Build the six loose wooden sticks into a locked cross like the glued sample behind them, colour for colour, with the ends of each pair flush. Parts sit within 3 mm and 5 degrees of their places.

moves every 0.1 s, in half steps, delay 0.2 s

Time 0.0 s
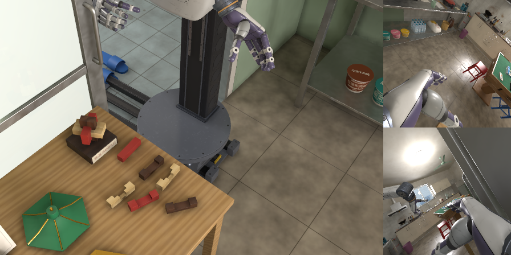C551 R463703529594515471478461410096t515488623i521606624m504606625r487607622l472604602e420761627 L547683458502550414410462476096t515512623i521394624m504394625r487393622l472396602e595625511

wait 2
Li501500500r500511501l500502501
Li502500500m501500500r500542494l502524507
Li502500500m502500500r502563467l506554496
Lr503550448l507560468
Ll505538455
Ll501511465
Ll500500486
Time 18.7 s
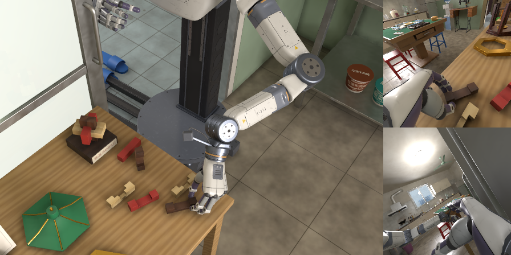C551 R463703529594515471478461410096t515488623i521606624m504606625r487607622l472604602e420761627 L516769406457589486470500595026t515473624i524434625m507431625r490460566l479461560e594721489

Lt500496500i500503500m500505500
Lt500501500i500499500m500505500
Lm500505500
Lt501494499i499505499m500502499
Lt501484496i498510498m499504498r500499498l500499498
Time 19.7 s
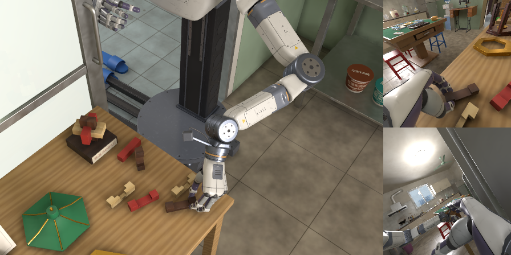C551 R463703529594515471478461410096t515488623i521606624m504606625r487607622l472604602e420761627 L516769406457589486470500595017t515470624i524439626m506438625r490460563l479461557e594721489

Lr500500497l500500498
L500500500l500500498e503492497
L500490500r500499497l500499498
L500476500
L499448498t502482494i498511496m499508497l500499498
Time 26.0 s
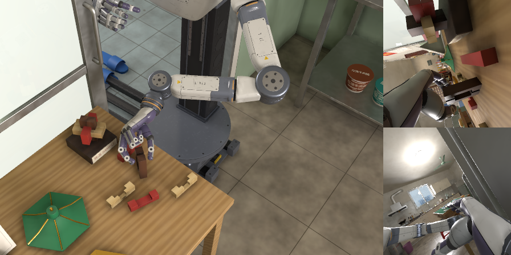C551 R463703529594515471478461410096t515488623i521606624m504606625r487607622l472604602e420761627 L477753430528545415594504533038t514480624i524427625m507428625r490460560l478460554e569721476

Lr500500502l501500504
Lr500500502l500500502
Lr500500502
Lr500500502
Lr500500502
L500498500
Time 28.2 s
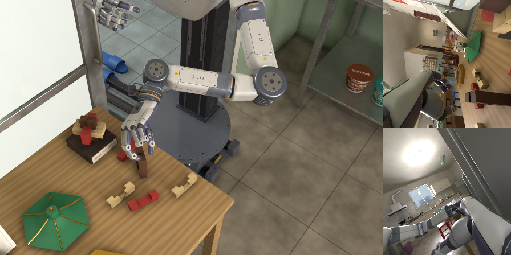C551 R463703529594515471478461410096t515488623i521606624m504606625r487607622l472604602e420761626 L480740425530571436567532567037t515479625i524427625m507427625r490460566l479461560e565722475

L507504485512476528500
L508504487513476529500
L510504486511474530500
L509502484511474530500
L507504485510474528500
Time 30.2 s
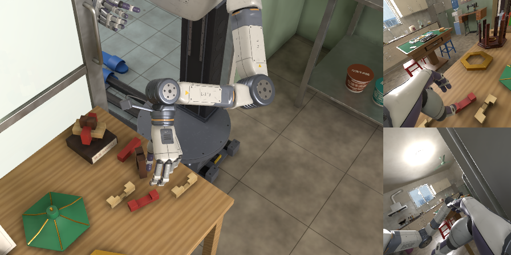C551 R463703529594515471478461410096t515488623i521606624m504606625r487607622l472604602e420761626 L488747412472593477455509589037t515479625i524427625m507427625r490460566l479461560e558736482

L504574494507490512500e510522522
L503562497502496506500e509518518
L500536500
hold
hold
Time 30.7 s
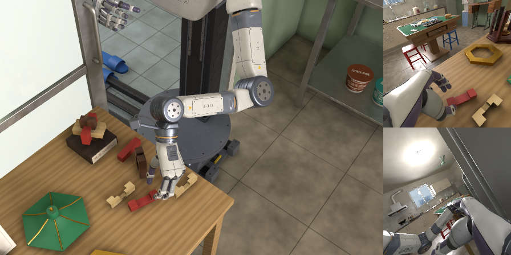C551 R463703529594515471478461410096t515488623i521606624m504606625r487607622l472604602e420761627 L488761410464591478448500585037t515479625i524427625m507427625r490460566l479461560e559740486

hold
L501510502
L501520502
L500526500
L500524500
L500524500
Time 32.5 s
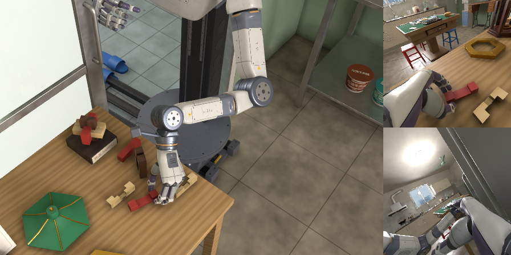C551 R463703529594515471478461410096t515488623i521606624m504606625r487607622l472604602e420761627 L488769411464591478448500585027t516474625i524432625m506432625r490460566l479461560e560743489

Lt499496500i500504500m500504500
Lt500496500i500504500m500504500
Lt500500499i500499500m500502500
Lt501492498i499503499m500503499r500500499l500500499
Lt501483495i499507498m500506498r500500497l501500497
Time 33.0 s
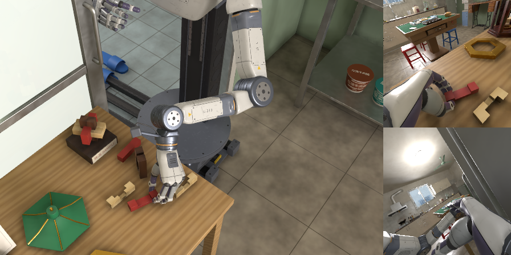C551 R463703529594515471478461410096t515488623i521606624m504606625r487607622l472604602e420761627 L489769411464591478448500585019t515470625i524436626m506436625r490460566l479461560e560743489

Lt502477492i499511496m499509496
Lt502479493r500500497l501499497
Li498511497m499510496r500500497l501499497
hold
Lr500500497l500500498
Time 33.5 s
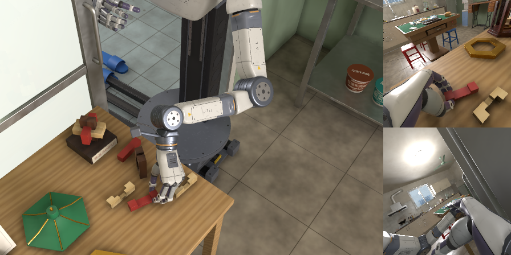C551 R463703529594515471478461410096t515488623i521606624m504606625r487607622l472604602e420761627 L488769411464591478448500585017t515468624i524437625m506436625r490460562l479460556e560743489

hold
L500500500r500499497l500500498
L500490500
L500478500t502482494i499509497m500508497r500499498l500499498
L499454498t501486496i500508498m500506498r500499498
L501434502l500499499e500480481
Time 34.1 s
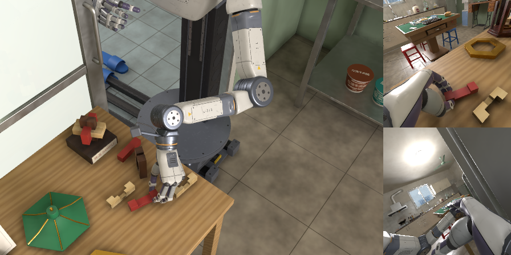C551 R463703529594515471478461410096t515488623i521606624m504606625r487607622l472604602e420761627 L488768411464591478448500585017t515468624i523437625m506436625r490459558l479460552e560743489

L509422518500504500500r499499499l500499499e515478482
L518418538500508500500r499498499e530480489
L528422556500512500500e544484497
L533426567500516500500t502483494i498508497m500508497e552484503
L535432573500518500500t502481494i498509497m500509497e553484504
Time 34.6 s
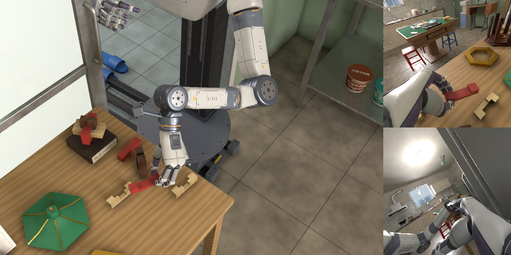C551 R463703529594515471478461410096t515488623i521606624m504606625r487607622l472604602e420761627 L490751416463591479451500587017t515468624i524437626m506436625r490457556l478458551e562739486

L533434573502518499500t502479492i498510496m499510496e551482505
L537452578502518499500e555486512
L536478576502518499500e561490521
L527530556502514499500
L515574529
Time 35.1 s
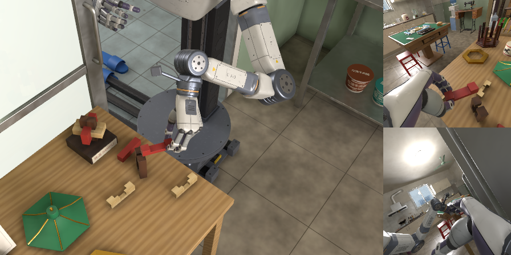C551 R463703529595515471478461410096t515488623i521606624m504606625r487607622l472604602e420761627 L499736434461591484464501593016t515468624i523437625m506436625r490457556l478458551e575735487

L505600509t502483495i499509498m500508497
L501604504t502486496i499508498m500507497
L501586502
L501564502
L500534500
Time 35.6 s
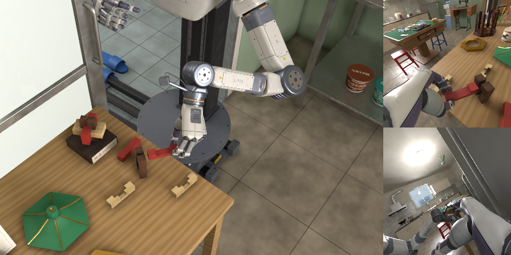C551 R463703529594515471478461410096t515488623i521606624m504606625r487607622l472604602e420761626 L501755440461591487468500595017t515468624i524437625m506436625r490457556l478458551e585739498

Lm500506498
L500502500
hold
hold
L491498499497498503500
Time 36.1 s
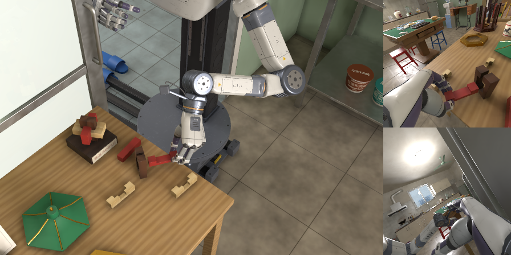C551 R463703529594515471478461410096t515488623i521606624m504606625r487607622l472604602e420761627 L501761440460591487468500595017t515468624i524437625m507436625r490457556l478458551e586742501

L480498497493496505500e486506497
L470500494e474510492
L464500489
L462502488
L462500488
L464500489
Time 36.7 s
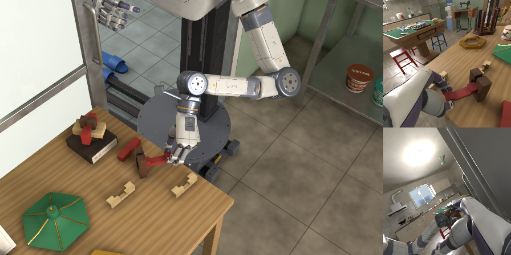C551 R463703529594515471478461410096t515488623i521606624m504606625r487607622l472604602e420761627 L496761439459590483466502594017t515468624i524437625m507436625r490457556l478458551e582744500

L464502489
L471502491
L478504493
L488504496
L493506498
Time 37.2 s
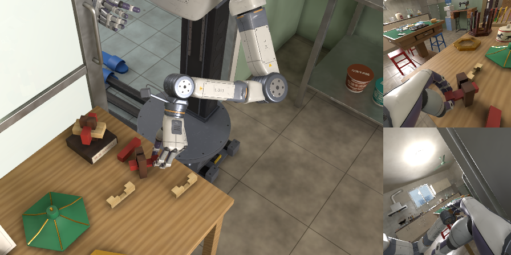C551 R463703529594515471478461410096t515488623i521606624m504606625r487607622l472604602e420761627 L487761436459590483466502594017t515468624i524437625m507436625r490457556l478458551e572746497

L498508501
L500508500
hold
hold
hold
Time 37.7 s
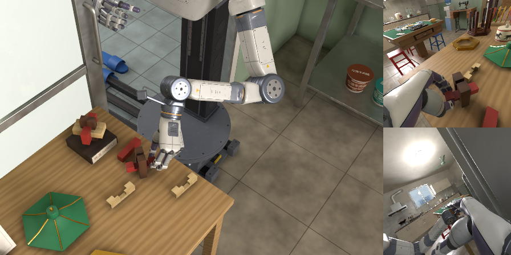C551 R463703529594515471478461410096t515488623i521606624m504606625r487607622l472604602e420761627 L486763435459590483466502594017t515468624i524437625m507436625r490457556l478458551e570747497

Lt501493498i500504499m500503499
Lt499500500i500501500m500501500
Lt500502500i500498500m500498500
Lt500504500i500496500m500496500
Lt500511500i500489500m500489500r500501502l500501501
Lt500522500i500479500m500478500r501504504l501502505
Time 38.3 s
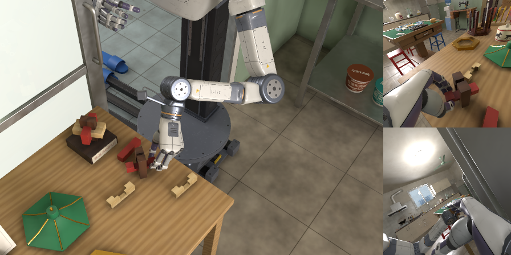C551 R463703529594515471478461410096t515488623i521606624m504606625r487607622l472604602e420761627 L486763435459590483466502594020t515471625i524436626m507436625r490457556l478458551e570747498

Lt500525500i500476500m500476500r500501505l500501504
Lr500501503l501502504
Lr500499505l501501504
Ll501501504
hold
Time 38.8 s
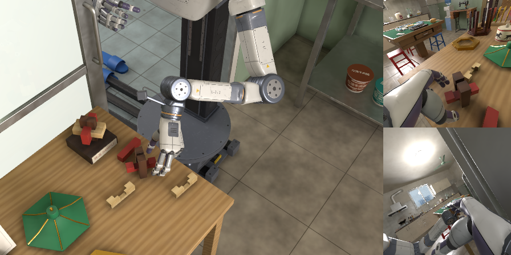C551 R463703529594515471478461410096t515488623i521606624m504606625r487607622l472604602e420761627 L486763435459590483466502594072t515496625i524409626m507409625r490459560l478460555e570747497

Lr500500502
Ll500500501
Lr500501501
Lr500501501
hold
L500494500
L500484500
L500472500
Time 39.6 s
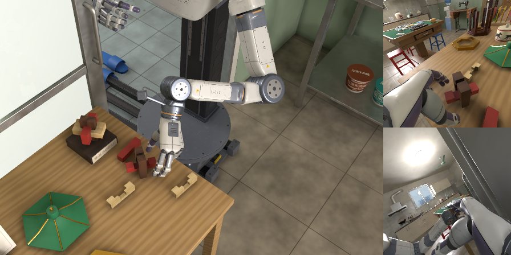C551 R463703529594515471478461410096t515488623i521606624m504606625r487607622l472604602e420761627 L486763435459590483466502594077t515499625i524408626m507407625r490460566l479461560e570747497

L497464499
L485454493502502499500e475484473
L468446488504502499500e459482464
L461458486503502497500
L464478488503502497500
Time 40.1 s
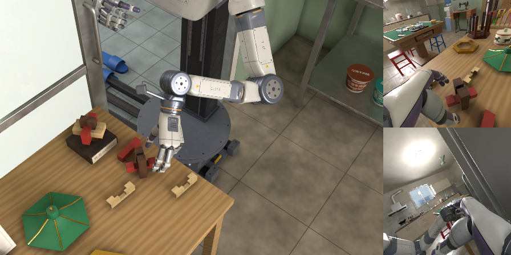C551 R463703529594515471478461410096t515488623i521606624m504606625r487607622l472604602e420761627 L485756435459590484467502594077t515499625i524408626m507407625r490460566l479461560e568745494

L478506491
L490524495
L498530501
L501524502
L500514500
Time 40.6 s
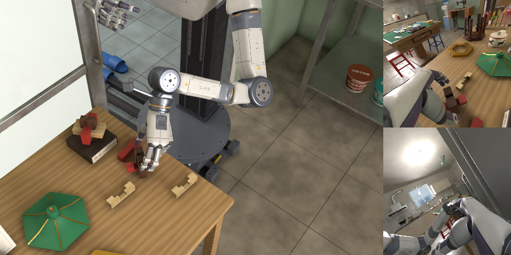C551 R463703529594515471478461410096t515488623i521606624m504606625r487607622l472604602e420761627 L478753432460591486468500595077t515499625i524408626m507407625r490460566l479461560e560744490

hold
hold
hold
Lt500489500i500511500m500512500
hold
Lt500490500i500511500m500512500
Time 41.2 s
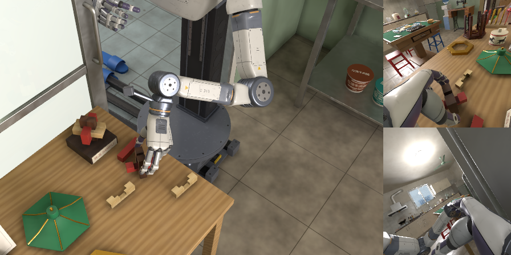C551 R463703529594515471478461410096t515488623i521606624m504606625r487607622l472604602e420761627 L478756432460591486468500595077t515499625i524408626m507407625r490460566l479461560e561745491

Lt500490500i500511500m500511500
Lt500490500i500505500m500505500
Li500506500m500505500
Lt500499499i500503499m500503499
Lt501491498i499508499m499508498r500500497l500499498
